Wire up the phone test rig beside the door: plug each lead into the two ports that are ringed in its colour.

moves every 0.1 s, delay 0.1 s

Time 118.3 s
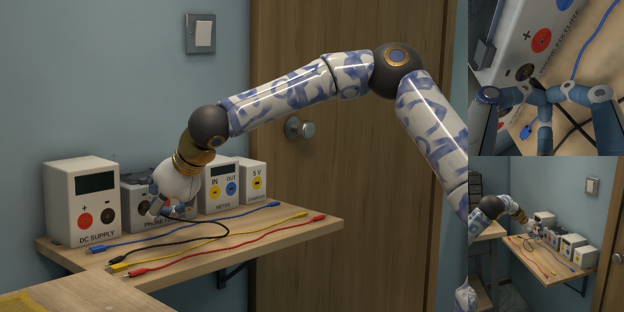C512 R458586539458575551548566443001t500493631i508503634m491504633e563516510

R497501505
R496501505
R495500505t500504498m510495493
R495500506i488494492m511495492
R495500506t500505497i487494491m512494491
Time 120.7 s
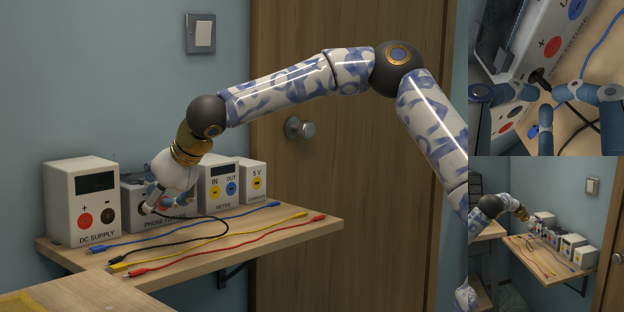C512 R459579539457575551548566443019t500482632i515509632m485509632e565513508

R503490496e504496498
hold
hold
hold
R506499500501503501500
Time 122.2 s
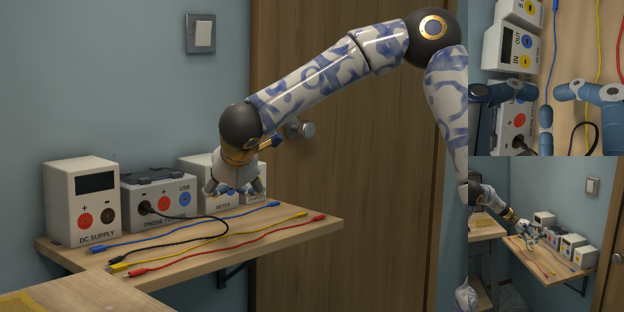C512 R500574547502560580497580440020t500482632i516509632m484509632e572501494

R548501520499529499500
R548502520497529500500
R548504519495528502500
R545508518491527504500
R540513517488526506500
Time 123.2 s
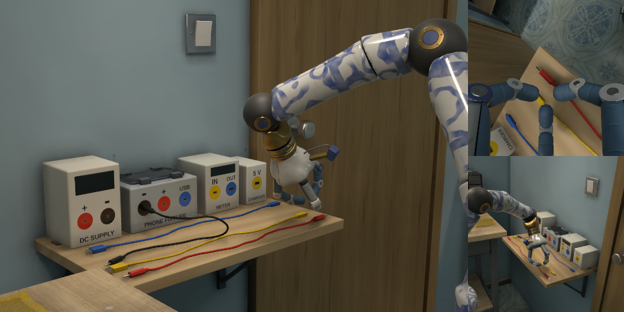C512 R537589561543581539440558446020t500482632i516509632m484509632e579506506

R501510500
R500505500
hold
R500500500
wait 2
R501501501
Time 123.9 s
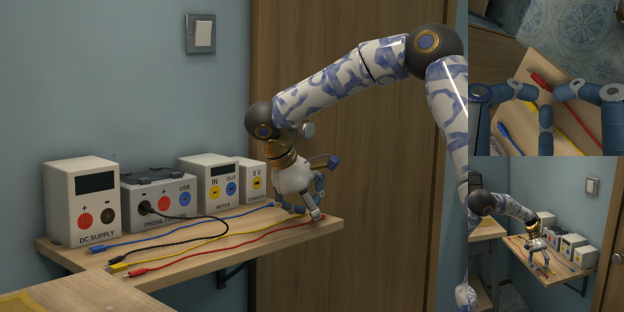C512 R537592561543582538439558446020t500482632i516509632m484509632e578507507

R503502503
R504503504500501501500
R503503503
R503503503
R503504503
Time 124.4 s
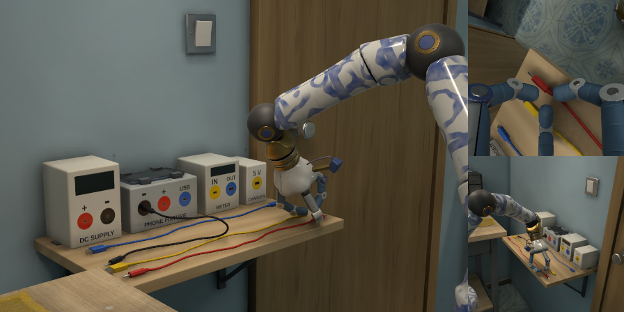C512 R539593562543582538438557446020t500482632i516509632m484509632e579508508

R503505503
R503505502500501500500
R502504502
R501504502
R500505503
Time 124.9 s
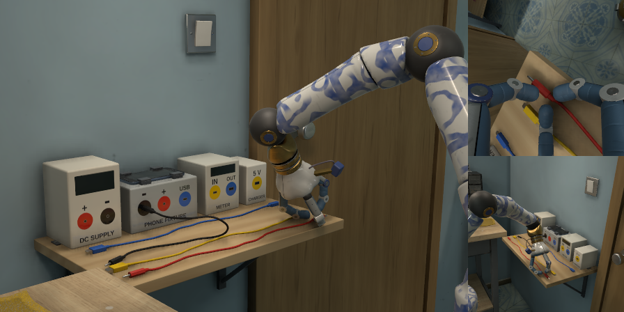C512 R540596564543582537437557447020t500482632i516509632m484509632e579509509

R499505503
R499505503
R500500500
hold
Rm499501502
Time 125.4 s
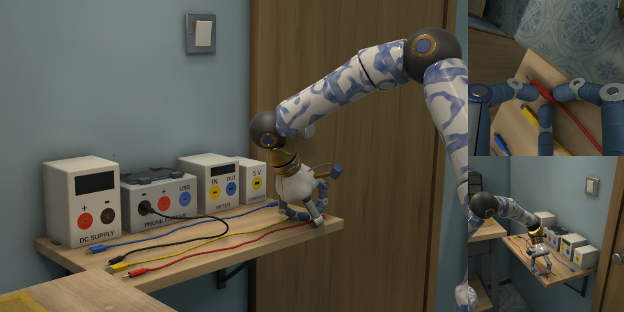C512 R540597564543582537437557447019t500482632i516509632m485508632e579509510

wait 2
Rm500501501
Rt500501500m501500500
Rt500505500i496498500m505498500
R500501500
R500502500t500504500i496498500m505498499
R500503500t500504500i496498500m505497499
R500503500t500504501i496498501m505498500
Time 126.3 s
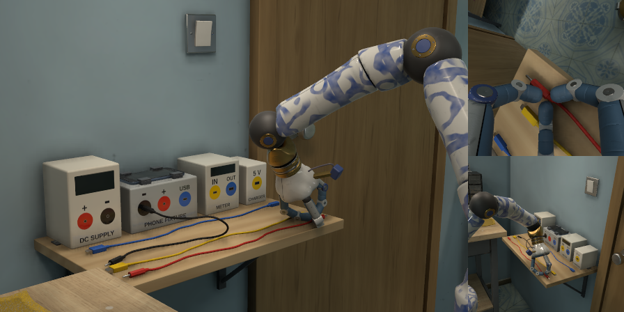C512 R540597564543582537437557447010t500487632i512506632m489506633e579509510

R501504501t500504500m504498500
Rt500499500i496498500m500501500
Rt500501499i498499498m502499498
Rt500503498i495498496m505498496
hold
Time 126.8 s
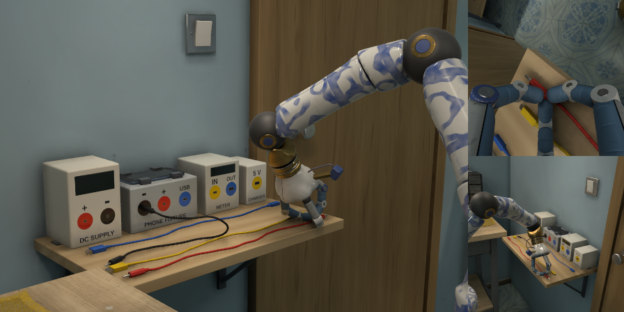C512 R540597564543582537437557447006t500488632i510504633m491504633e579509510

R501503501
R501501501
R501499501
R501498501
R500497500t500501501i495499497
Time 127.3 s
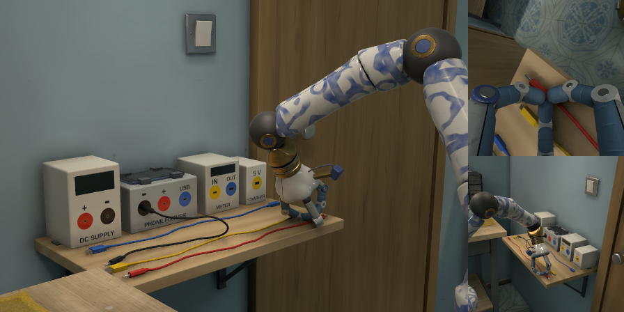C512 R540597564543582537437557447004t500490631i510505633m491504633e579509510

R500496500t500499501i496499497m504498497
R500494500t500500501i497499498m504498498
R500492500
R500490500t500501500
R500489500i496499498
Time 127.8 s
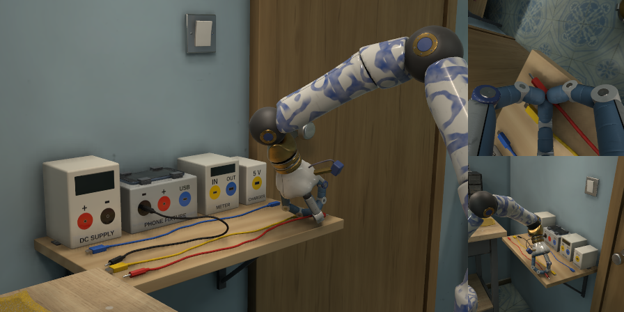C512 R540594564543582537437557447004t500490632i510504632m492504633e579508508

R500491500
Rm504498497
Rt500502499m505498497
hold
hold
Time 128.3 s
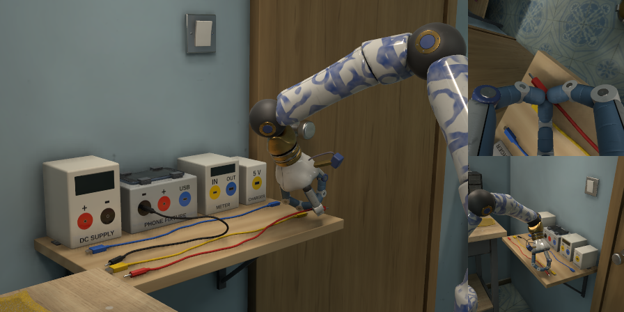C512 R540591564543582537437557447003t500490631i510504633m492504633e579507507

R501495500i495498497
R502488501501498499500t500503498i493497495m507497495
R502482502502496498500t500504497i491496493m509495493
R502477502504493496500i490496493m510495493
R502474501506490495500t500502499i492497495m508497494
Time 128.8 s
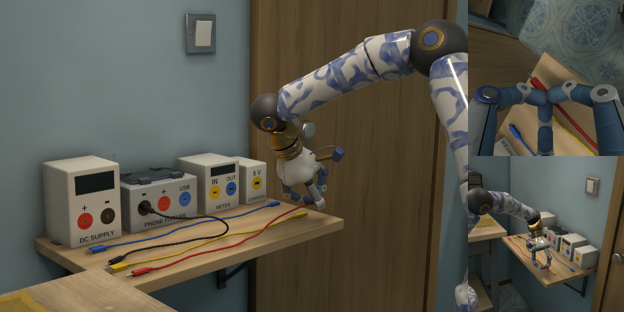C512 R540586565543580541441559446001t500492630i509503632m492503633e581505503

R501473500507487494500
R497475499508485493500
R492478498508484493500
R487482495507483495500
R483485492506483497500e505492483
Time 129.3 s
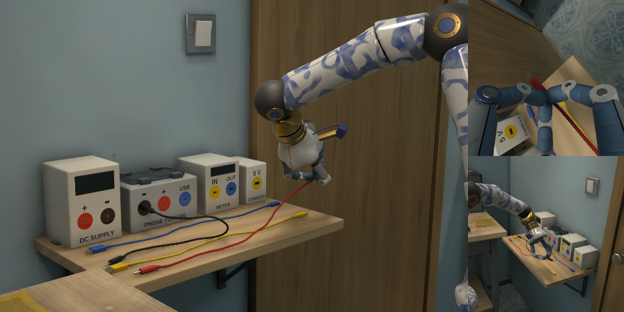C512 R538573565539569561463572442001t500492630i509503633m492503633e582498492

R478490490505482498500
R474494490503481499500
R472497489501480499500
R472499489500480500500t500503499m509496494
R471500489500481500500i491497493m510496493
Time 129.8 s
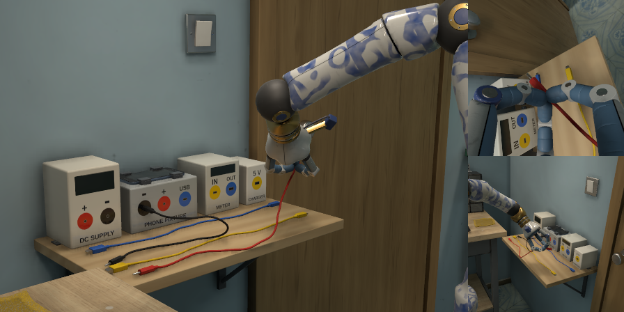C512 R525568560517564575486577438001t500492630i509503633m492503633e584496485

R472501489500481500500t500504498i490496493m511495492
R472501488499480500500m510496493
R472501488499480501500t500503499i491497494m509496494
R472501489499480501500t500503498i490496493m510496493
R471501489499480500500t500504498i489496493m511495492
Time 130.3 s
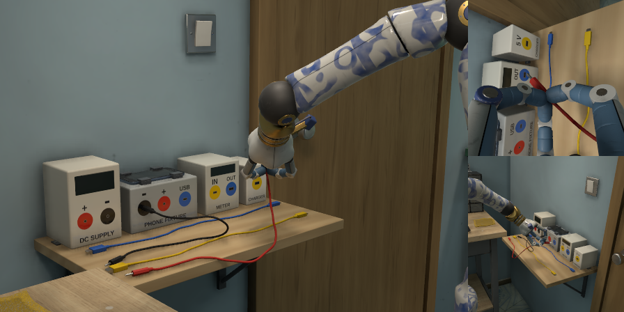C512 R509569555490564576509577436001t500493630i509503633m492503633e585494481

R472501489498481500500t500505497i489495492e503501504
R473502490496481499500
R473502491495481498500m512495491
R473502491494482497500
R472504491494483497500
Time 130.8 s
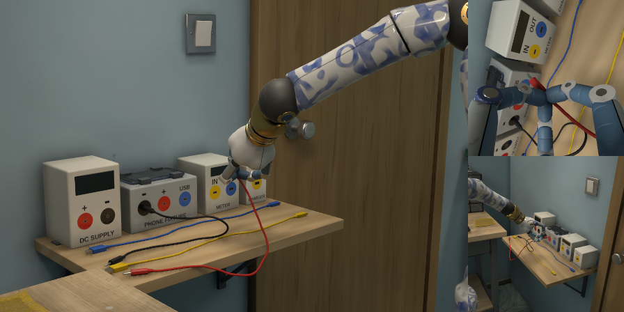C512 R493570549467569564533572439001t500493630i509503633m492503633e586496486

R471506490494483497500
R470513490495486497500t500503499i491497494m509496494
R470519491496490498500
R472524493498494499500
R476524496499497500500t500503498m510496493
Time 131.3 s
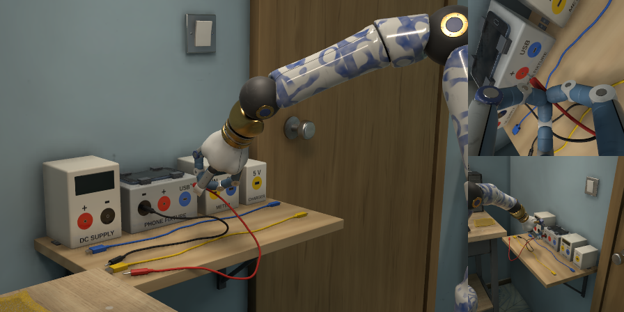C512 R477577544457576549551565443001t500493631i509503633m492503633e579503501

R482521500t500504498i490496493m511495493
R488515504t500505497i489495492m512494491
R493509504t500504498i490496493m511495493
R495504503t500503498i491497494m509496493
R498501502
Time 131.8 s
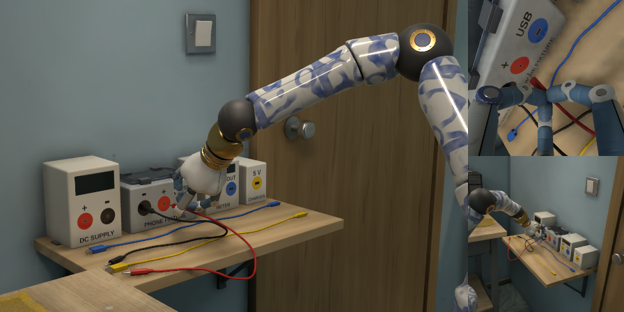C512 R470586544456576547552564444001t500493631i509503633m492503634e573508506

hold
hold
hold
R499500501501499501500
R498500503
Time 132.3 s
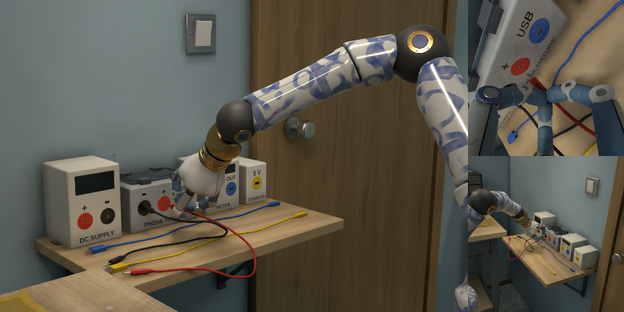C512 R469586545456576548551565444001t500493631i509503633m492503634e573508506

R496499505502500501500
R495499505502500502500
R495500504
R496500504
R496501504
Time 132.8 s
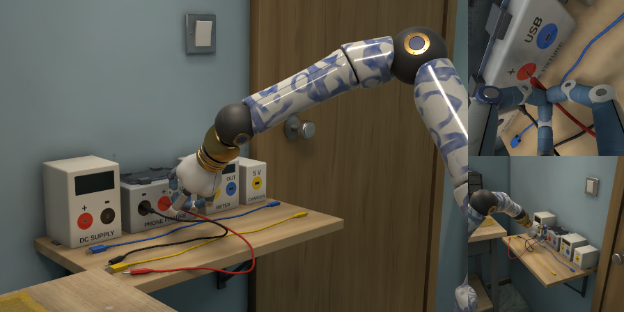C512 R467586548454574549550567446001t500493631i509503633m492503634e571509507

R496501504
R496500505
R496500505i490496493m510495493e498505506
R495501505t500504497i489495492m511495492
R495500506t500505497m512494491
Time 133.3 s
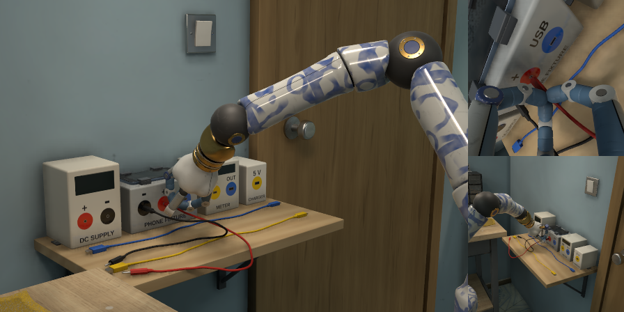C512 R465586549454574549550567446001t500493631i509504633m492504634e570511509

R495501507i488494491
R494501507
R495501506
R495501506
hold
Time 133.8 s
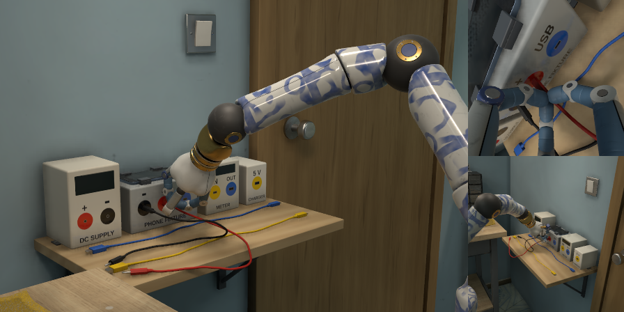C512 R464586551454574549550567446001t500495630i509506633m492506633e569512510

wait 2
R496501504i488493492
R497501503t500501499i491494494m509494493
R498501502t500497501i496498497m503497497
R499501502t500491502i503501499m496502499
R500500501t500494503i501500500m498501500
R502497499t500488503i506503500m493504500
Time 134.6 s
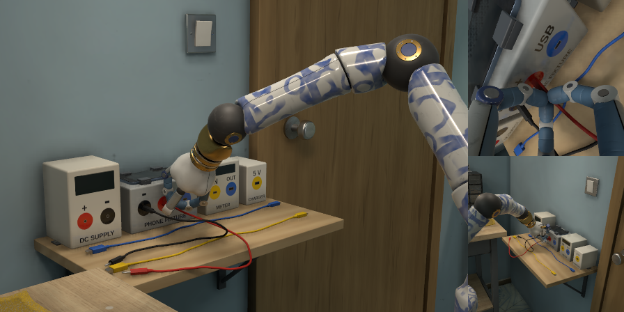C512 R464586551454574549550567446005t500491630i510506632m491505632e569512509

R504493495t500495501i503502500m496502500
R507485492t500495500i504503500m495502500
R509479490m498501500
R508477490t500499500
R507482493
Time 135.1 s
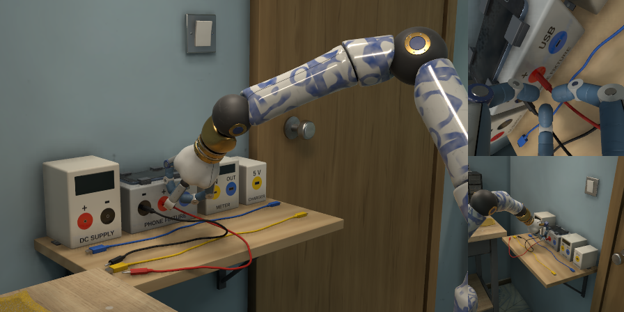C512 R467579547454574549550567446018t500482632i515509632m485508632e574507505

R503491496
R501497499
hold
hold
R506499500501503501500
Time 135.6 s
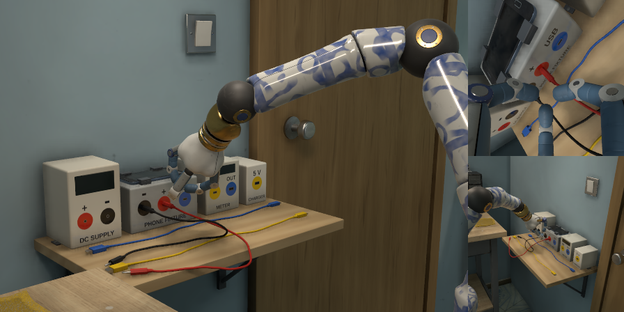C512 R468575546454574549550567446019t500482633i515509632m485509632e575506503

R513498500503506502500
R522497503505509504500e509487481
R529498508507513505500e510486477
R536498515508517505500e508487477
R540499521508520504500
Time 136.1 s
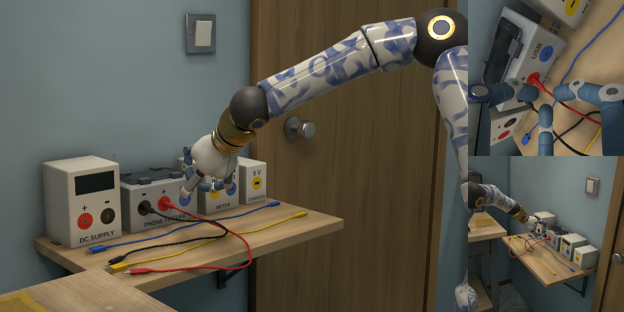C512 R479574548458566562537575445019t500482633i515509632m485509632e579500493

R540500527505522503500
R539500532503522501500
R537500535502522500500
R536501536501522500500
R535502536499522499500
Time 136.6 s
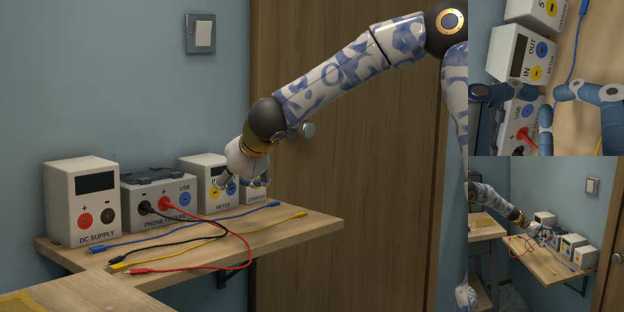C512 R500574564484560578512580441019t500482633i515509632m485509632e579499492

R534505537496522499500e498511522
R529510536491522500500e497516529
R524515535488521501500e495520533
R515520530486518502500
R507524525485515503500
